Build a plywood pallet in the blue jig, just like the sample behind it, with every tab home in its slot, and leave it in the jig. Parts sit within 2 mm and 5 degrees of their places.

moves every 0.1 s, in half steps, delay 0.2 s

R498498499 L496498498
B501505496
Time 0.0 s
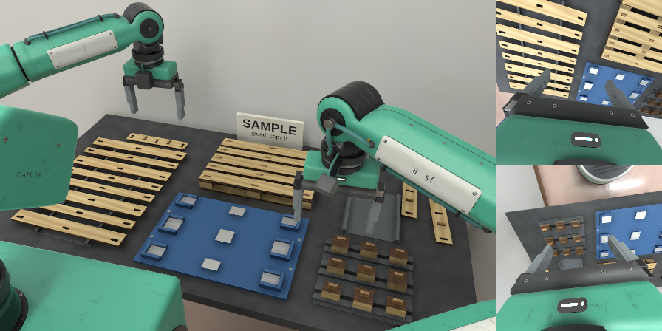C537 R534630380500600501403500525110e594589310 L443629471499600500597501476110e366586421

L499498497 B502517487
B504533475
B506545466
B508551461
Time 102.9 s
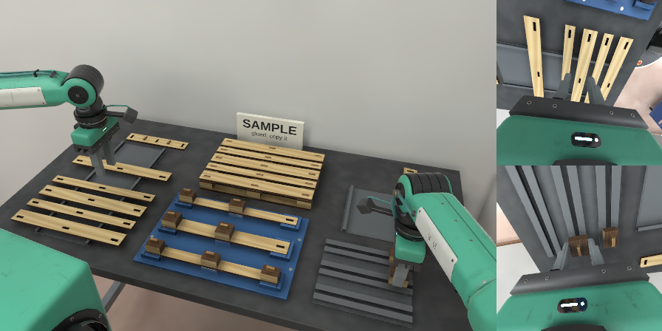C537 R573674388501600500531499595035e568604295 L412654451500600500470500404034e319602441

R405484536
R395498539e495484559
R394498541e492482566
R395496539e489482567
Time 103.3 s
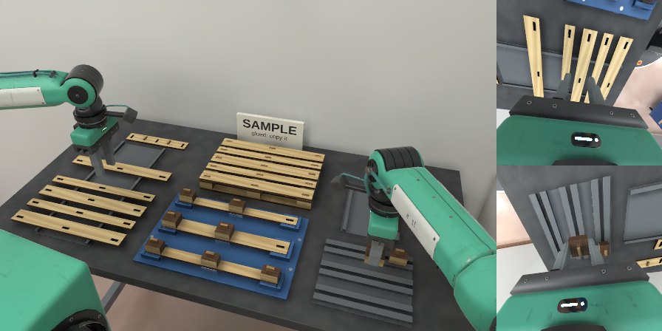C537 R558665394501600500531500595035e568601301 L412654451500600500470500404034e319602441

R395498539
R395498539
R398502538
R413514533
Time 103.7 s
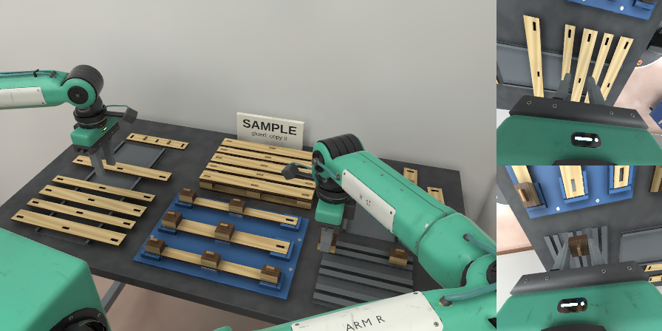C537 R536665403501600500531500595035e566597316 L412654451500600500470500404034e319602441

R432530524e479500561
R462538512e486506540
R485534505e493514521
R498520499e499512508
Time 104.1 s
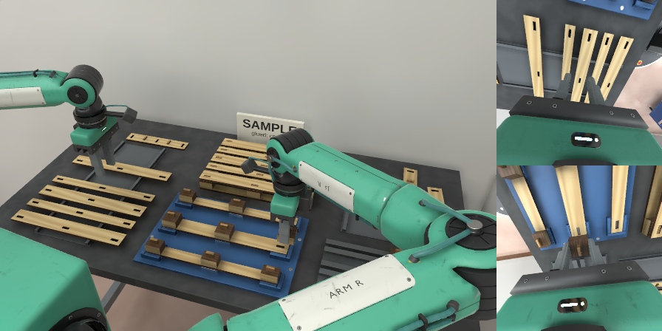C537 R517669411501600500531500595035e562596331 L412654451500600500470500404034e319602441

R499506497e501510503
Re498502504
hold
hold
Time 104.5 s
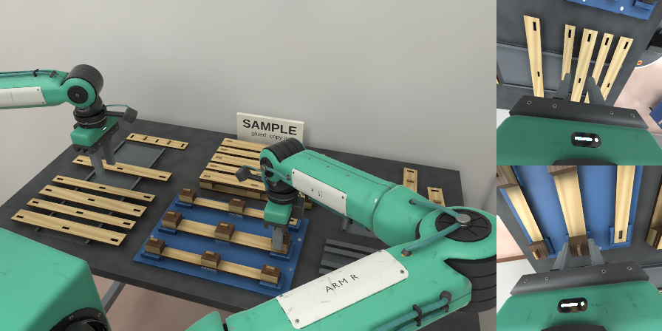C537 R515674412500600500531500595035e561599333 L412654451500600500470500404034e319602441

hold
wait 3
R502500496
hold
hold
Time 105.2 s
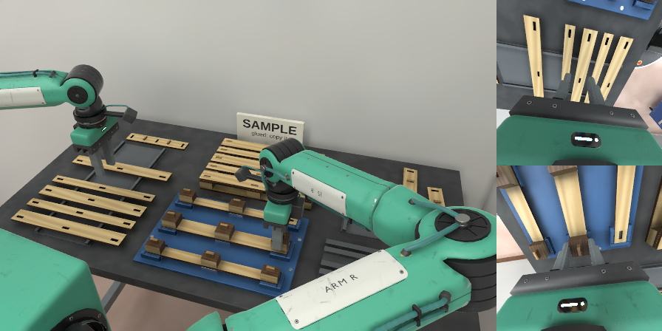C537 R515674412500600500531499595035e561598333 L412654451500600500470500404034e319602441

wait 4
R498498499
R498500499
R498502499
R498504499
hold
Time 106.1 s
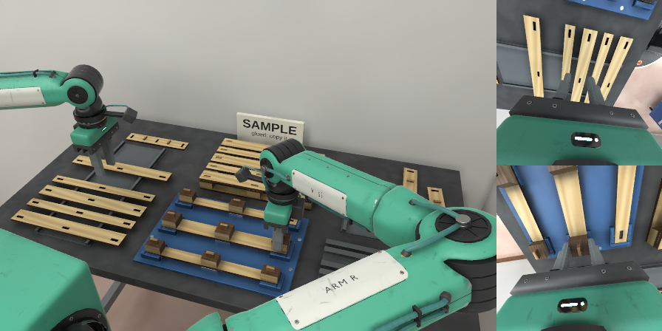C537 R515674412500600500531500595035e561598333 L412654451500600500470500404034e319602441

R499504497
R501506498
R501508498
R500506500
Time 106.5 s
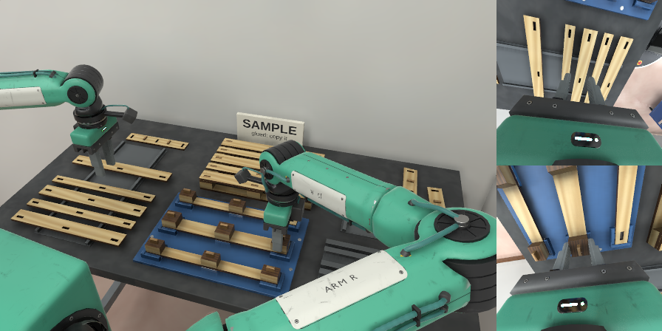C537 R515675412500600500531500595035e561599333 L412654451500600500470500404034e319602441

hold
hold
hold
R498504499500500500510
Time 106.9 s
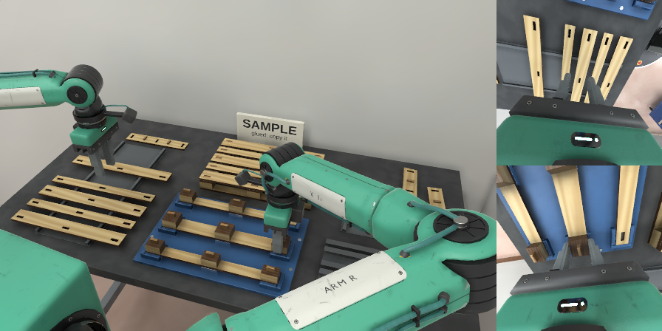C537 R515676412501600500531499595035e561599333 L412654451500600500470500404034e319602441

hold
hold
R499498497
R499484497
R499462497
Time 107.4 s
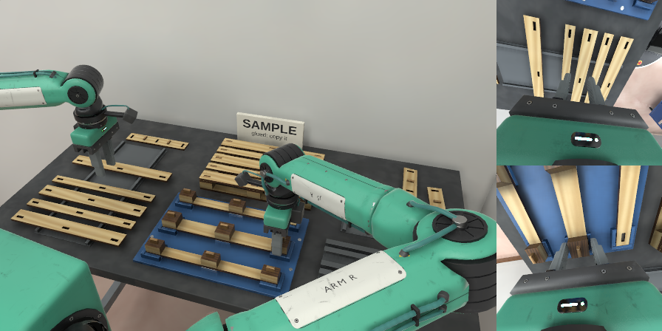C537 R515677412501600500531500595045e561600333 L412654451500600500470500404034e319602441

R510442496501500498494
R530432495
R556444491500500500500
R585472488
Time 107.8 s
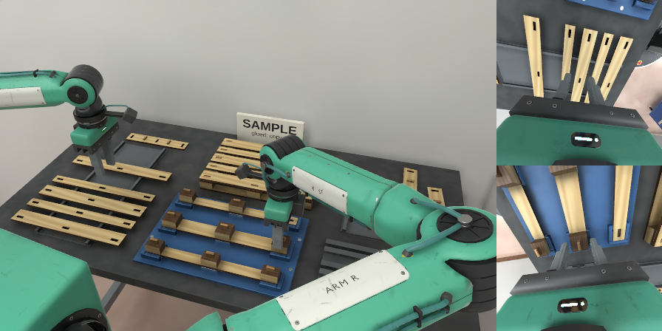C537 R516670412501600501531499595039e561597332 L412654451500600500470500404034e319602441

R603492487e516504450
R608498486e513508458
R606498485500500500500e511512463
R606500485e509512469
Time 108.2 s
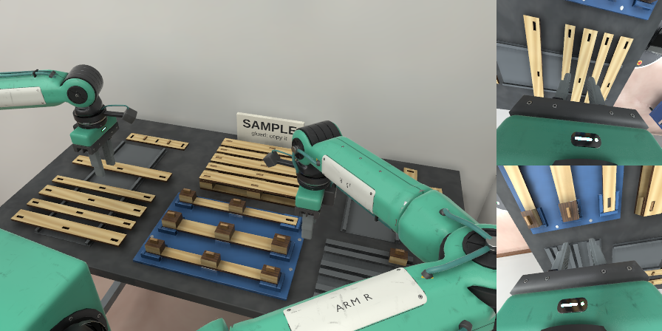C537 R533663409501600501531499595039e564596322 L412654451500600500470500404034e319602441

R608498486e506508474
R606498485e504504480
R601502486
R593510489
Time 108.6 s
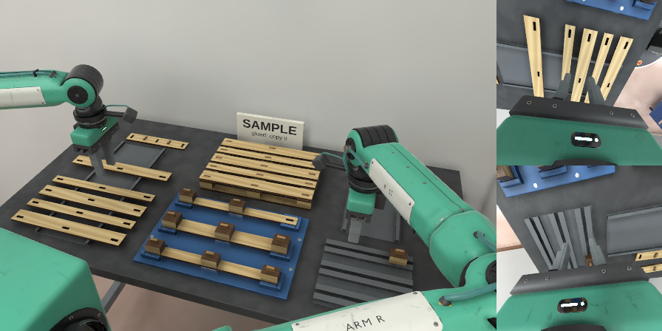C537 R557663406500600500530500595039e567598313 L412654451500600500470500404034e319602441

R571524491
R539536495
R514532497
R501514498
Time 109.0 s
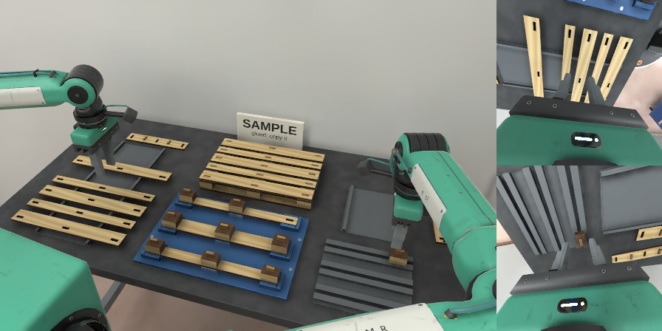C537 R577666404501600500530500595039e567600311 L412654451500600500470500404034e319602441

hold
R496496498502500501500
hold
hold
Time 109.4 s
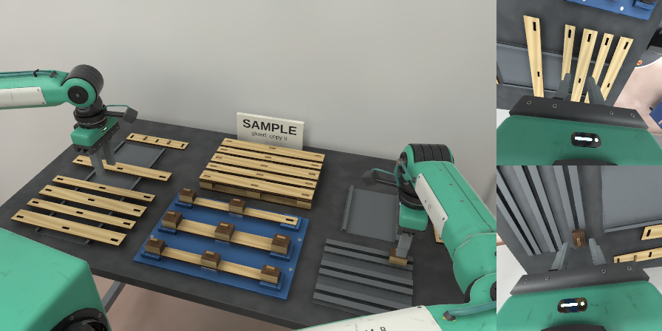C537 R579670403501600500530500595039e567602311 L412654451500600500470500404034e319602441

hold
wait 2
R496496500
hold
hold
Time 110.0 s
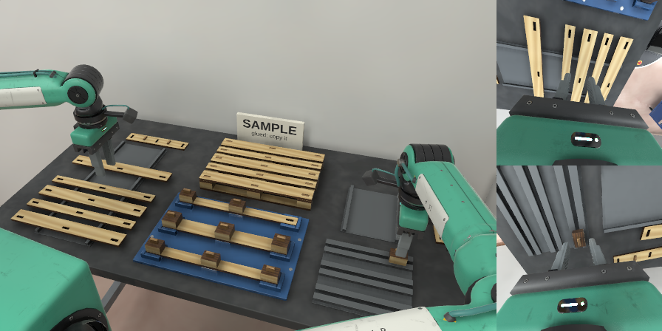C537 R579670403501600501530499595039e567602310 L412654451500600500470500404034e319602441

hold
R498526499
R498552499
R499544497
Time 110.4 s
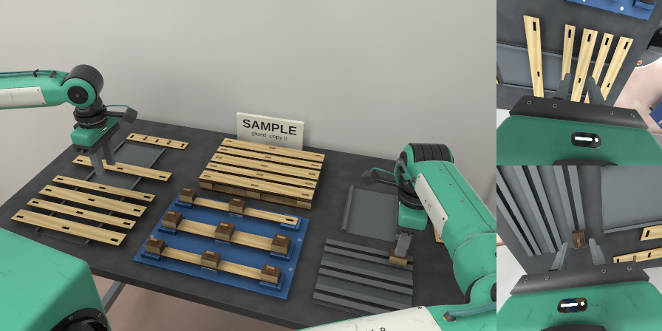C537 R578671404501600501530499595039e567602311 L412654451500600500470500404034e319602441

R501518498
R499502497
hold
R498498499500500500461
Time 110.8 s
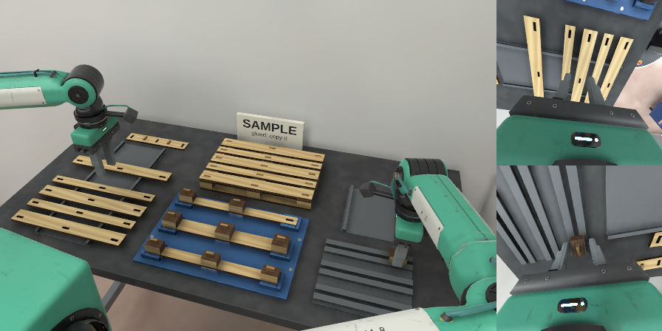C537 R579679404500600501530499595039e567605312 L412654451500600500470500404034e319602441

hold
hold
hold
R498494499
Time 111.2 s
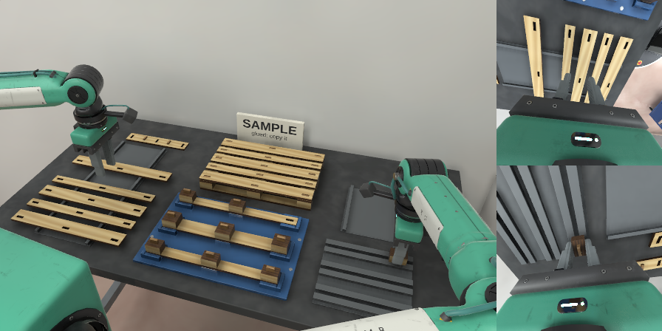C537 R578679404500600501530499595024e567605312 L412654451500600500470500404034e319602441

R498476499
R493454501
R471444512501500498500e496474516
R447448523
R423468535
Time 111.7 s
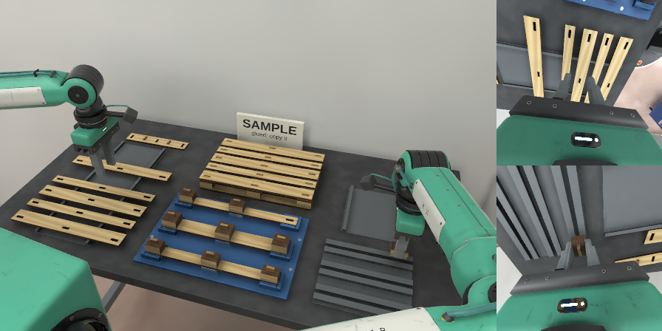C537 R578673404500600501531499595024e567604311 L412654451500600500470500404034e319602441

R411488543
R407498546
R405498545
R404498543e479490565
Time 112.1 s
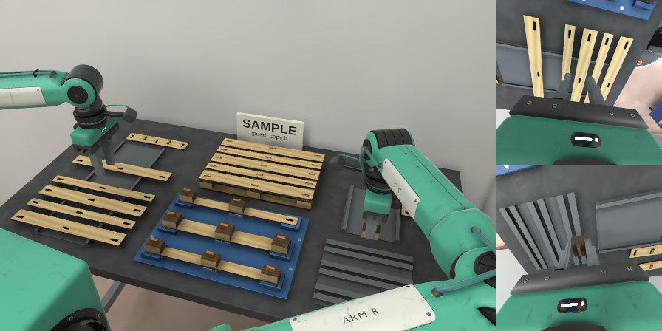C537 R561667413501600501530499595024e566600318 L412654451500600500470500404034e319602441

R404498543e476490568
R408498544500500500500e473494571
R408500544e470494568
R413506542
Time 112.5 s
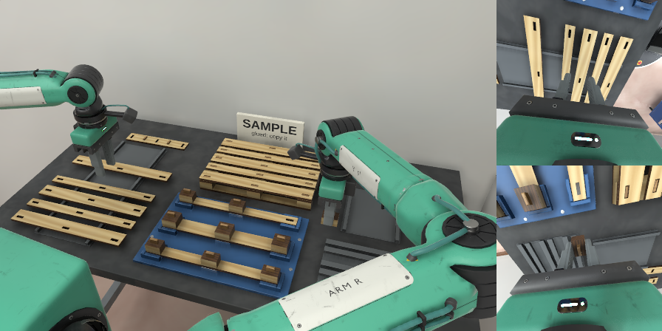C537 R541667423501600501530499595024e562598331 L412654451500600500470500404034e319602441

R424514536
R450526522
R477532508
R494522500
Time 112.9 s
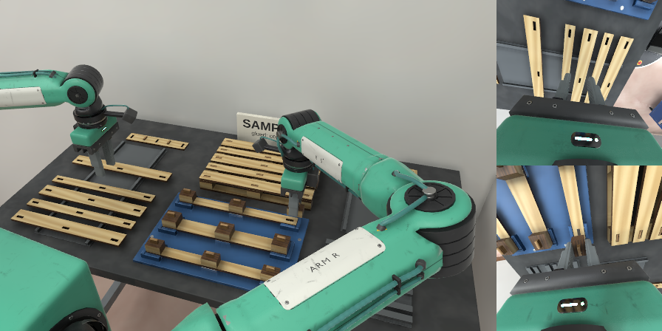C537 R523670432501600500530499595024e556597344 L412654451500600500470500404034e319602441

hold
hold
hold
hold
hold
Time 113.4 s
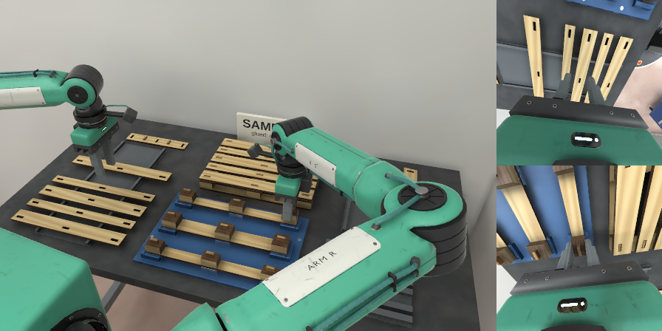C537 R522674433501600501530499595024e555599347 L412654451500600500470500404034e319602441

hold
hold
R502498496
hold
R501498498
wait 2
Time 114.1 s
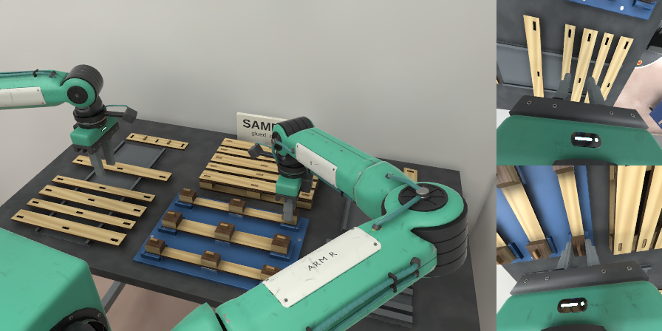C537 R522674432501600501530499595024e555600346 L412654451500600500470500404034e319602441

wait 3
R499500497
R499502497
R499504497
hold
R498502499
R498504499
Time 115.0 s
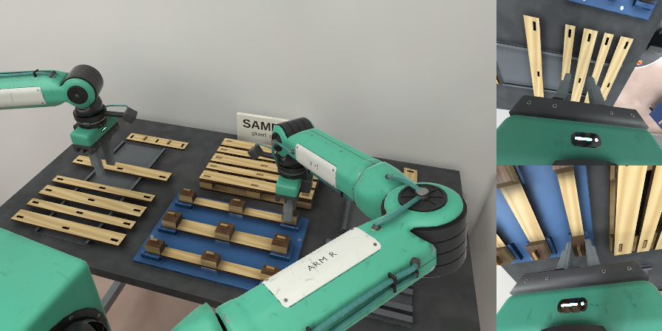C537 R522675432501600501530499595024e555600346 L412654451500600500470500404034e319602441

R499508497
R499510497
R500508500
hold
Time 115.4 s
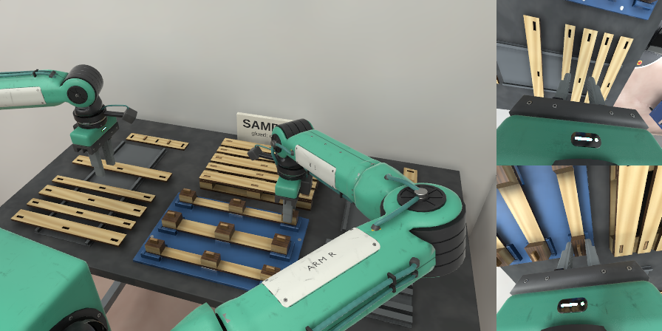C537 R522676432501600501530499595024e555600347 L412654451500600500470500404034e319602441

hold
R501504498500500500510
hold
hold
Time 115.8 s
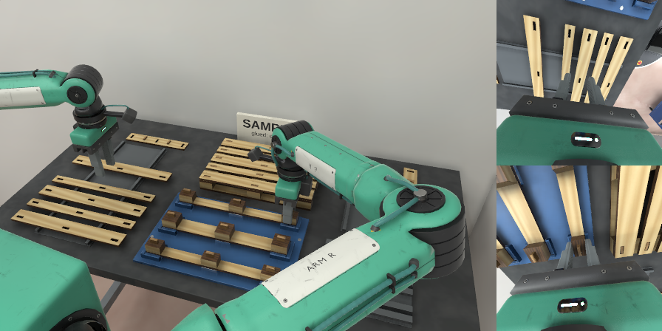C537 R522676433501600501530499595024e555601347 L412654451500600500470500404034e319602441

hold
R499492497
R499478497
R499458497
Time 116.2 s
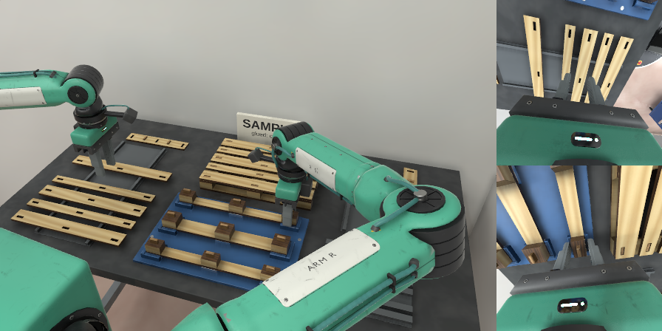C537 R522677433501600501530499595034e555601347 L412654451500600500470500404034e319602441

R498434499
R498418499
R499428497e496470498
R499450497e496476500
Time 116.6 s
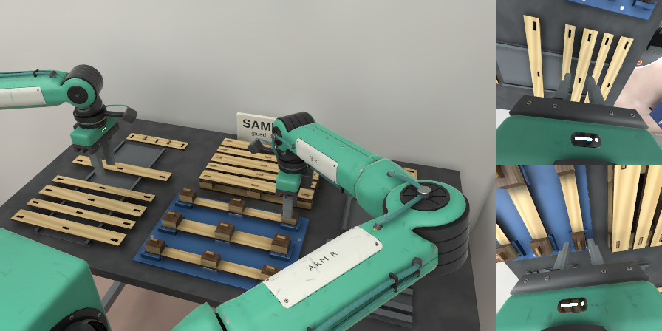C537 R522669433501600501530499595034e555598346 L412654451500600500470500404034e319602441

R501474498
hold
hold
hold
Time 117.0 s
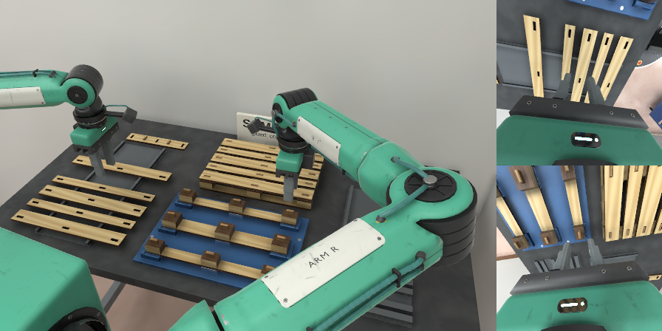C537 R522657432501600501530499595034e555592345 L412654451500600500470500404034e319602441

B500499501
B504492504
B510480510
R504502500 B517467516
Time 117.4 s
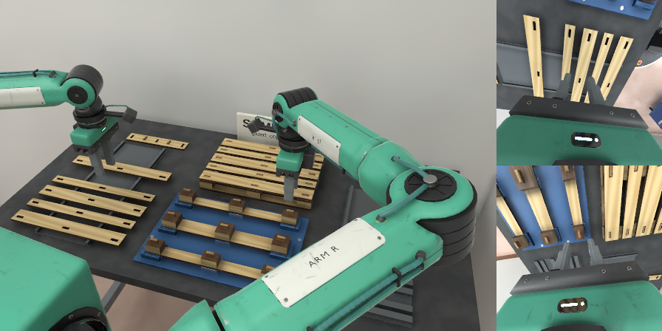C537 R522657433501600501530499595034e555592345 L412654451500600500471500404034e319602440

B522456521
B524451524
B524451524
B522456521
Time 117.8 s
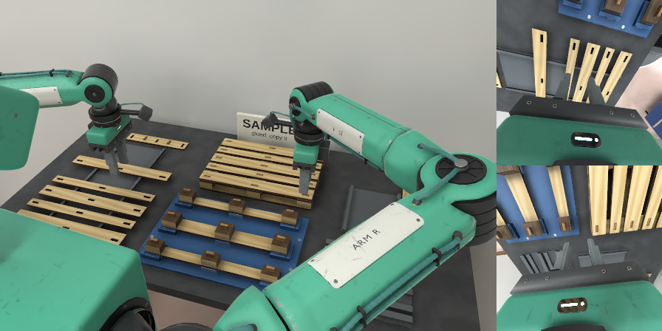C537 R533658440501600501525499597034e567593352 L422654452500600500476500403034e328602438

B517466517
B511479511
hold
hold
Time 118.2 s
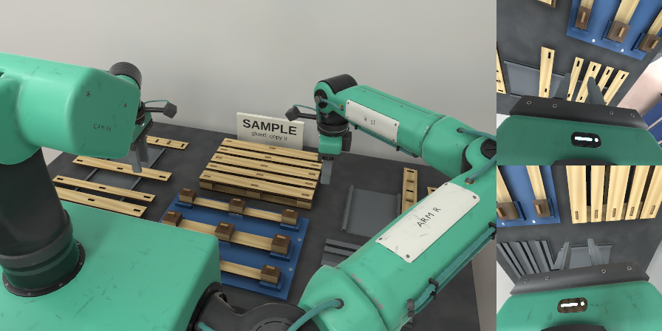C537 R544658448500600501519499598034e585592364 L433654454499600500481500402034e340602433

hold
hold
hold
hold
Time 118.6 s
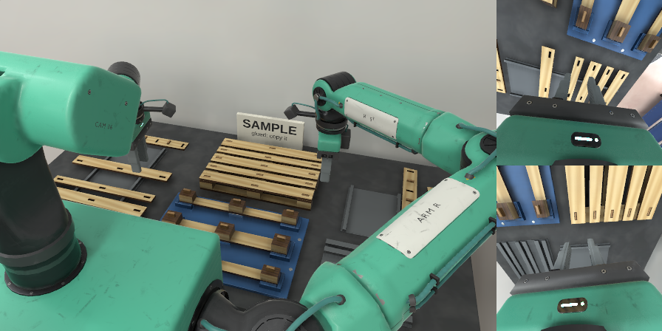C537 R543657449501600501519499598034e587592365 L432654454500600500482500402034e342602433

hold
hold
R519500495500514500511 L496504520500502500511
R545504495500530500500 L496510546
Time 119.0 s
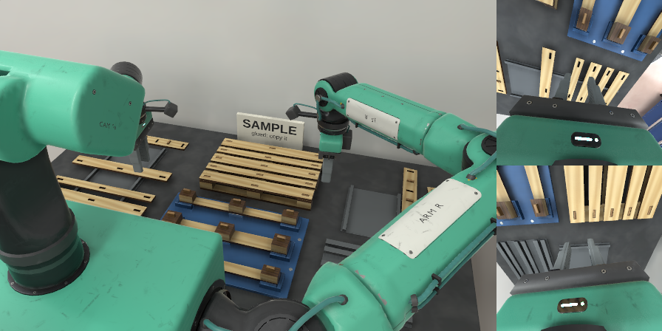C537 R544658449501600501519499598034e587592365 L433654454500600500482500402034e342602433

R570510492500544500500 L494516571500504500500
R589512489500556500500 L491520589
R596512488500564500500 L489522599500504500500e525508513
R598510489500564500500 L488522601502506501500
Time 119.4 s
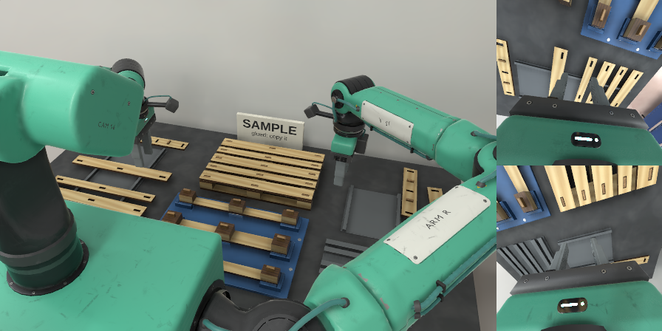C537 R555659448501600501543499590045e589593362 L432657466500600500479500402045e344604434

R598510489500564500500 L488520601503506499500
R599512487500564500500e514506478 L491522600503506499500
R599512487500564500500 L490522602
R598510489500564500500 L488522601502504501500
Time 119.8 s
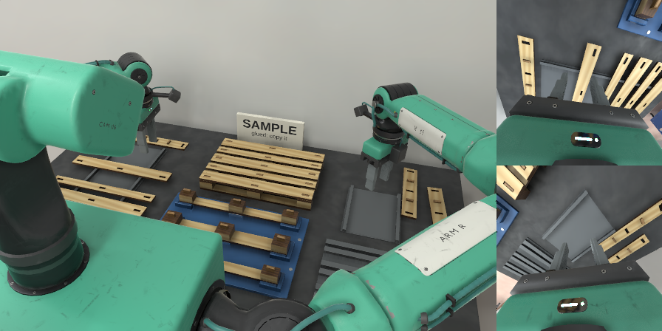C537 R577662445500600500581500559045e595596354 L429663488500600499476499403045e350606437

R598512489498564499500 L488522601503506499500
R598512489499564497500 L489526599503506499500e578512520
R592518488501562498500 L489532589502504501500
R582524491500554500500 L493536575502504501500
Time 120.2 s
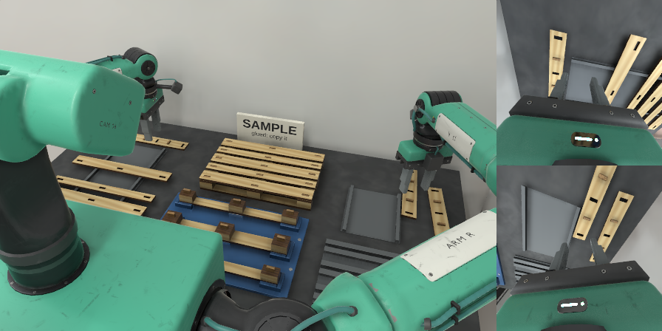C537 R599665443500600500599500514045e597598350 L427668511500600499472499404045e362609441

R555536493500538500500 L493542547
R528546496501520498500 L496540520
R508542497 L496524505
R499534497501502498500
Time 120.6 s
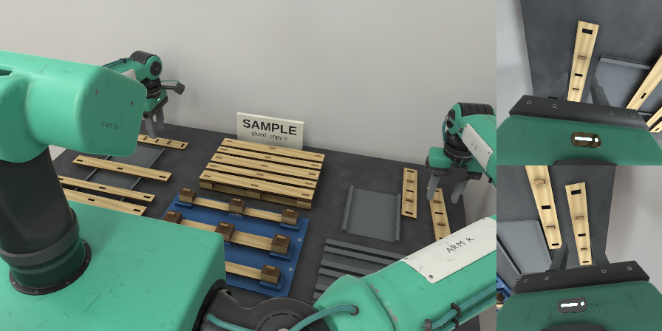C537 R614672441499600500598501479045e598602349 L426677524500600499470499405045e378614444

R498518499
hold
hold
hold
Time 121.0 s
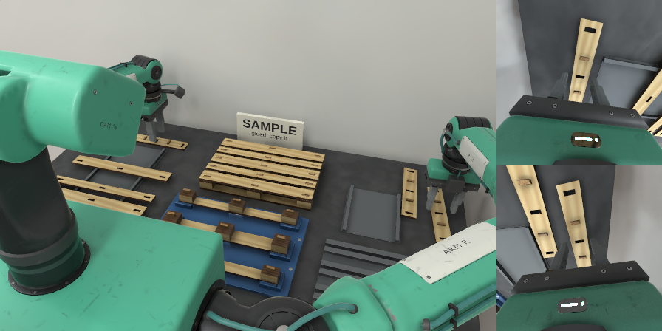C537 R615679441500600500597500477045e598605350 L426679525500600500470500405045e379615444

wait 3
R496498498 L496498498
hold
R496496498 L497498497
hold
hold
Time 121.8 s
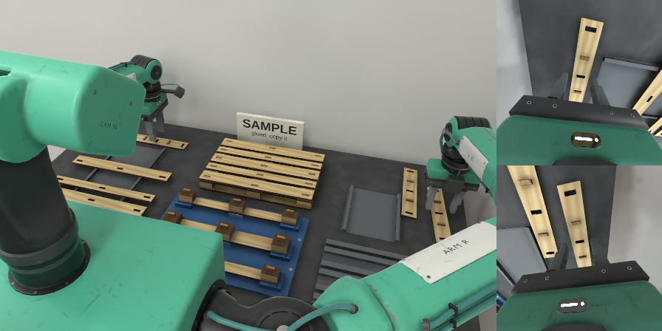C537 R615679441500600500597500477045e598605350 L426679525500600500470500405045e379615444

R499510497499500497500e493498512
R501522498
R499520497
R499512497
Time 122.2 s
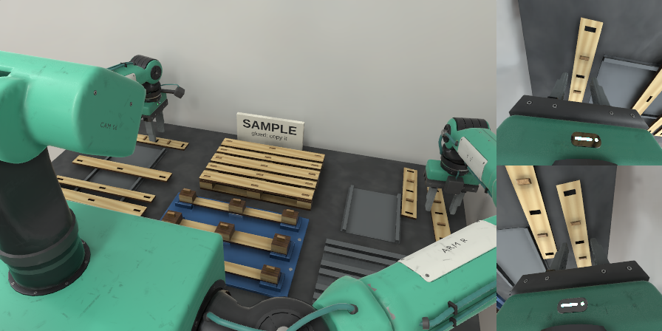C537 R615680441501600500597499478045e597605350 L426679525500600500470500405045e378615444

hold
hold
R497498497501500498460
R497498497501500498460
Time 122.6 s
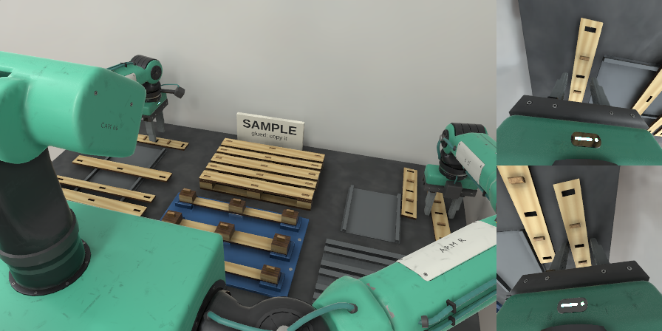C537 R615683441501600500597499478045e597606351 L426679525500600500470500405045e378615444

R499496497500500500465
hold
R498494499
R498474499
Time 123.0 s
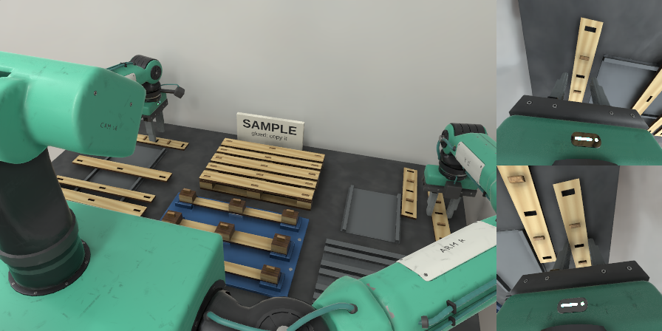C537 R615683441502600500597498478035e597606351 L426679525500600500470500405045e378615444

R496450498
R497428497
R491418496
R466426488
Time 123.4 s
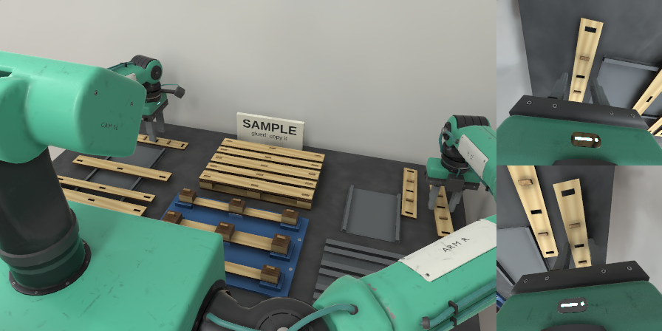C537 R615676441502600500597498477035e597604350 L426679525500600500470500405045e378615444

R439444479
R416468472498502499500
R401488467
R395496465500502500500e505488483
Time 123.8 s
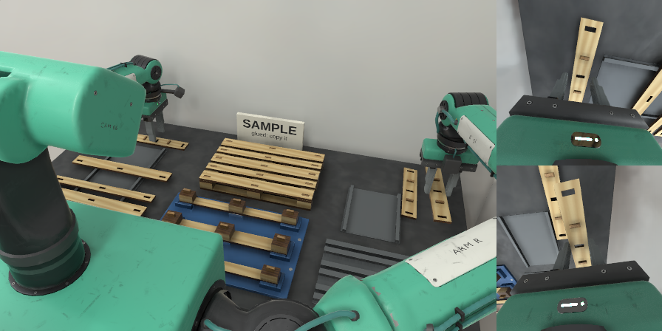C537 R606662438502600500597498477035e599597345 L426679525500600500470500405045e378616444

R395498467499504502500e502488490
R395498465e500490496
R395500465
R395500467500502500500
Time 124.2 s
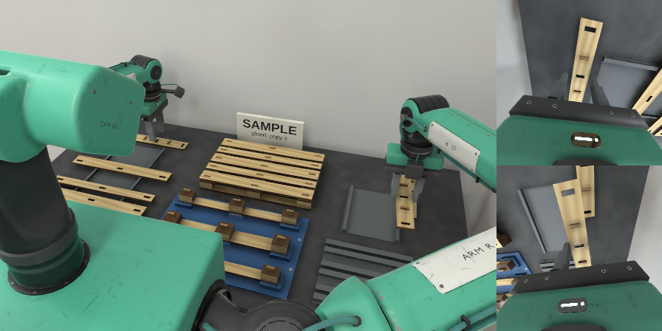C537 R584662432502600500597498475035e600594340 L426679525500600500470500405045e379615444

R395498467
R395498467500502500500
R395498467499504502500
R395498465e484488532
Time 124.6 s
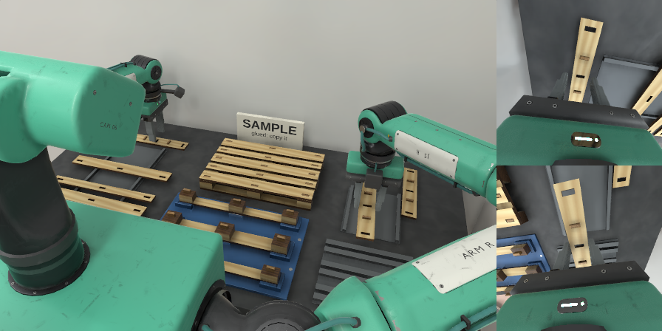C537 R561662425502600500596498474035e600593340 L426679525500600500470500405045e379615444

R397500466e479482539
R397500466500502500500
R397500466
R401502467500502500500
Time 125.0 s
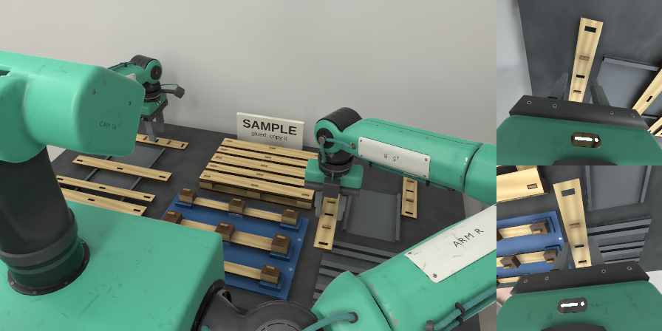C537 R539662418502600500596498472035e597590346 L426679525500600500470500405045e379615444

R408508471
R437522480499502502500
R466530488e484508528
R488520493
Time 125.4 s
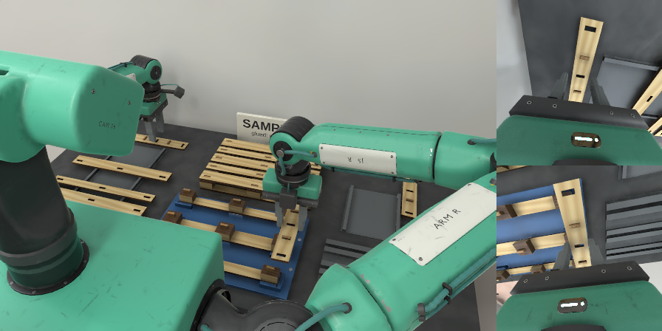C537 R518664412502600500596498471035e591588357 L426679525500600500470500405045e379615444

R497506497500500500500
hold
hold
hold
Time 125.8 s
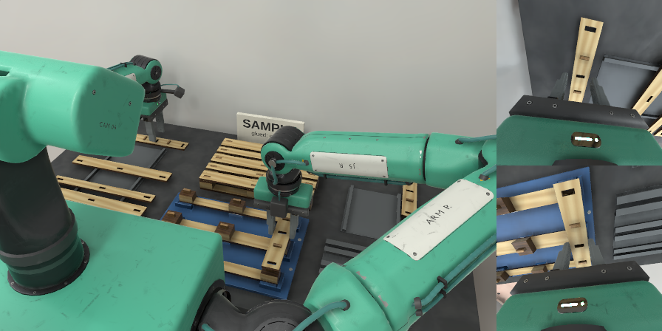C537 R516668411501600500595499470035e589589360 L426679525500600500470500405045e379615444

hold
hold
R501498498
R503500499
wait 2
R499498497
